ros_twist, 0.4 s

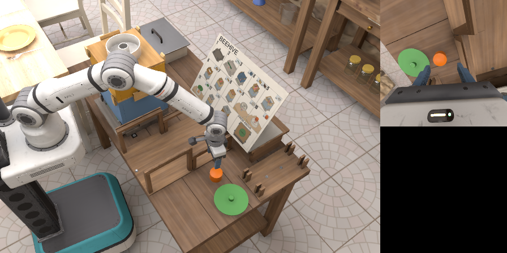R 619 -329 123, 0 0 -100, 12 99 0, 68. Base. Camera 226 -966 1288, 25 56 -79, 91 -42 0

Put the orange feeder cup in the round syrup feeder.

twist: {linear: {x: 0.016, y: -0.034, z: -0.074}, angular: {x: 0.00, y: 0.00, z: 0.00}}
gripper: {position: 0.068}
cmd_vel: {linear: {x: 0.000, y: 0.000}, angular: {z: 0.000}}
